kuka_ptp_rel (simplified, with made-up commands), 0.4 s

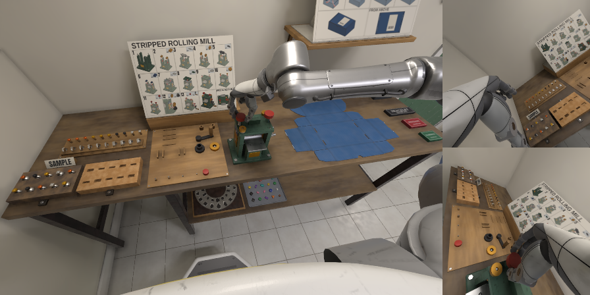R joints 73 71 -75 132 63 -52 42, 570 -152 199, 0 -2 -100, 72 69 -1, 30, tips 15 27 134, 27 73 136, 7 73 136, -11 47 60. L joints 0 90 47 122 95 -98 32, 435 516 446, 0 0 -100, -100 0 0, 104, tips 9 10 133, 25 -112 135, 6 -113 135, -11 -113 131. Torso joints 714. Base. Head -9 51. Camera 129 -12 598, 61 -10 -78, -16 -99 0

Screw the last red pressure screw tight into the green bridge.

R: PTP_REL {A1 3.38, A2 -3.85, A3 3.87, A4 -14.48, A5 43.27, A6 -4.32, A7 -64.90}
R: GRIP(37.7)
R: SET_thumb({thumb_x -0.5, thumb_y -2.5, thumb_z 0.1})
R: SET_index({index_x -0.9, index_y 4.5, index_z -1.0})
R: SET_middle({middle_x -0.1, middle_y 4.6, middle_z -0.9})
R: SET_ring({ring_x 0.0, ring_y -2.8, ring_z 8.4})
L: PTP_REL {A1 -0.02, A2 -0.04, A3 -0.06, A4 0.12, A5 -0.06, A6 0.04, A7 0.08}
